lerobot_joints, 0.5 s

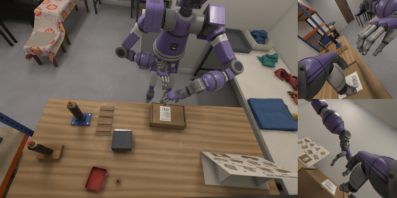R joints 22 42 -78 127 -83 -71 90, 335 -50 171, 84 9 -54, 52 16 84, 54, tips 15 13 125, 21 81 126, 4 81 126, -12 79 122. L joints 83 32 -79 97 86 -57 -29, 443 -17 170, 0 0 -100, -6 100 0, 66, tips 16 -7 124, 21 -87 125, 4 -88 125, -13 -87 122. Torso joints 494. Base. Camera 924 -242 937, -53 9 -84, -3 99 12
{"right_j1.pos": 22.0, "right_j2.pos": 41.8, "right_j3.pos": -78.2, "right_j4.pos": 127.3, "right_j5.pos": -83.1, "right_j6.pos": -71.1, "right_j7.pos": 89.7, "right_grip.pos": 56, "right_thumb_x.pos": 15.0, "right_thumb_y.pos": 12.6, "right_thumb_z.pos": 124.6, "right_index_x.pos": 21.1, "right_index_y.pos": 81.3, "right_index_z.pos": 125.9, "right_middle_x.pos": 3.6, "right_middle_y.pos": 81.4, "right_middle_z.pos": 125.5, "right_ring_x.pos": -12.3, "right_ring_y.pos": 79.0, "right_ring_z.pos": 122.0, "left_j1.pos": 83.1, "left_j2.pos": 31.8, "left_j3.pos": -79.0, "left_j4.pos": 97.0, "left_j5.pos": 85.9, "left_j6.pos": -56.6, "left_j7.pos": -28.6, "left_grip.pos": 68, "left_thumb_x.pos": 16.1, "left_thumb_y.pos": -6.8, "left_thumb_z.pos": 124.1, "left_index_x.pos": 20.7, "left_index_y.pos": -86.6, "left_index_z.pos": 125.4, "left_middle_x.pos": 3.9, "left_middle_y.pos": -88.2, "left_middle_z.pos": 125.3, "left_ring_x.pos": -12.7, "left_ring_y.pos": -86.7, "left_ring_z.pos": 121.8, "t1.pos": 493.6, "forward.pos": 0.0, "left.pos": 0.0, "turn_left.pos": 0.0}

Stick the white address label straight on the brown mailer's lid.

{"right_j1.pos": 21.6, "right_j2.pos": 42.1, "right_j3.pos": -78.3, "right_j4.pos": 127.5, "right_j5.pos": -83.5, "right_j6.pos": -71.3, "right_j7.pos": 89.9, "right_grip.pos": 73, "right_thumb_x.pos": 15.0, "right_thumb_y.pos": 4.2, "right_thumb_z.pos": 124.5, "right_index_x.pos": 21.1, "right_index_y.pos": 89.0, "right_index_z.pos": 125.8, "right_middle_x.pos": 3.6, "right_middle_y.pos": 89.2, "right_middle_z.pos": 125.6, "right_ring_x.pos": -12.3, "right_ring_y.pos": 90.0, "right_ring_z.pos": 121.5, "left_j1.pos": 86.6, "left_j2.pos": 34.7, "left_j3.pos": -77.6, "left_j4.pos": 99.7, "left_j5.pos": 89.8, "left_j6.pos": -59.6, "left_j7.pos": -28.1, "left_grip.pos": 73, "left_thumb_x.pos": 15.3, "left_thumb_y.pos": -4.1, "left_thumb_z.pos": 124.1, "left_index_x.pos": 20.7, "left_index_y.pos": -89.2, "left_index_z.pos": 125.3, "left_middle_x.pos": 3.9, "left_middle_y.pos": -89.1, "left_middle_z.pos": 125.2, "left_ring_x.pos": -12.7, "left_ring_y.pos": -89.7, "left_ring_z.pos": 121.7, "t1.pos": 493.9, "forward.pos": 0.1, "left.pos": 0.1, "turn_left.pos": 0.0}
